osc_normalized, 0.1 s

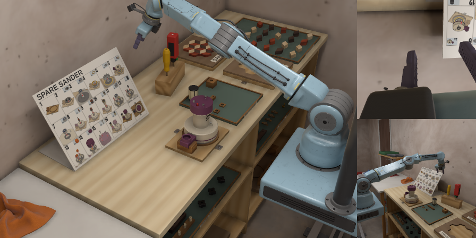R 836 -76 1112, 41 10 -91, -24 97 0, 58. Base. Camera -183 1242 1948, 44 -67 -60, -84 -54 -1

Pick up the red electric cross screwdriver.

[0.000, 0.000, 0.000, 0.000, 0.000, 0.000, -0.61, 0.000, -0.169, 0.000]
